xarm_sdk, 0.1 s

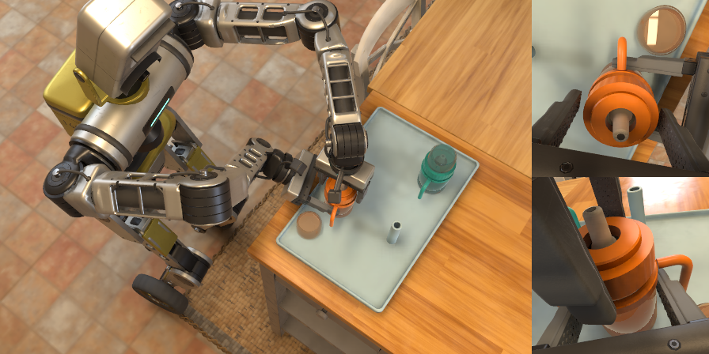R 497 67 58, 91 11 -40, 12 -99 0, 67. L 500 67 106, 0 0 -100, -100 8 0, 80. Base. Camera 658 -483 1334, -23 37 -90, 89 45 -5
right.set_servo_cartesian([496.5, 66.7, 58.4, 179.8, -66.5, 6.9])
right.set_gripper_position(517)
left.set_servo_cartesian([500.4, 67.1, 106.0, 179.9, -0.2, -94.5])
left.set_gripper_position(616)
base.move(0.0, 0.0, 0.0)

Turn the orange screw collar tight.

right.set_servo_cartesian([496.4, 66.8, 58.5, 179.8, -66.5, 7.0])
right.set_gripper_position(440)
left.set_servo_cartesian([500.3, 67.1, 106.0, 179.9, -0.2, -68.0])
base.move(-0.2, 0.0, 0.0)
